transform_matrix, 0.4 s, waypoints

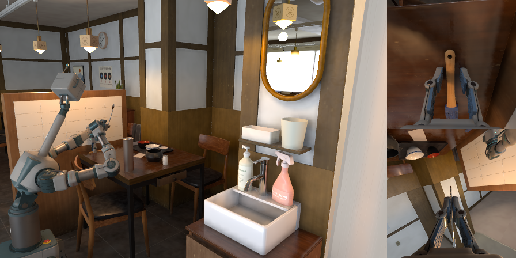R 586 42 333, 67 72 -20, -67 69 26, 2. L 658 567 15, 0 0 -100, 1 100 0, 34. Base. Camera -193 -1904 728, 62 76 -20, 78 -63 1
right matrix: -0.327 -0.670 0.666 0.586 0.040 0.695 0.718 0.042 -0.944 0.262 -0.200 0.333; gripper: 0.002
left matrix: -1.000 0.015 0.000 0.658 0.015 1.000 0.000 0.567 0.000 0.000 -1.000 0.015; gripper: 0.034
base: 0.000 0.000 0.000

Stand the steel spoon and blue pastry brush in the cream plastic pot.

right matrix: -0.325 -0.671 0.667 0.586 0.042 0.694 0.719 0.042 -0.945 0.262 -0.198 0.333; gripper: 0.000
left matrix: -1.000 0.015 -0.002 0.657 0.015 1.000 -0.002 0.567 0.002 -0.002 -1.000 0.015; gripper: 0.000
